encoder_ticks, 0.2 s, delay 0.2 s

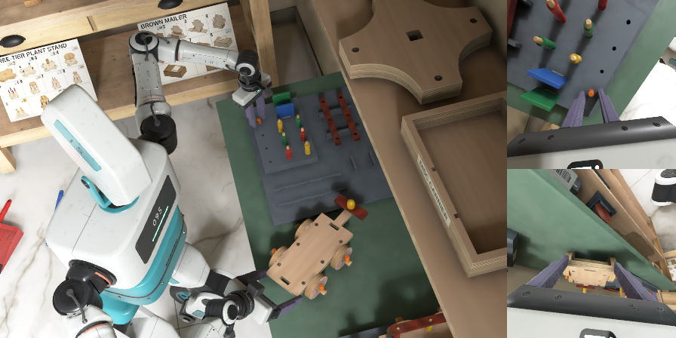R joints 88 41 -109 124 -131 33 -142, 420 22 61, 31 65 -69, -91 42 0, 110. L joints 80 123 -93 115 -90 77 -34, 184 575 47, -1 0 -100, -43 -90 0, 32. Torso joints 281. Base. Camera 735 -601 1587, -27 52 -81, 95 30 -12
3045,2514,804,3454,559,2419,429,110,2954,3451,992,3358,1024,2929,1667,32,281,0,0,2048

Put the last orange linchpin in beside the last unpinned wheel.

3046,2514,804,3454,561,2419,428,100,2953,3451,992,3359,1024,2929,1666,0,281,0,0,2048
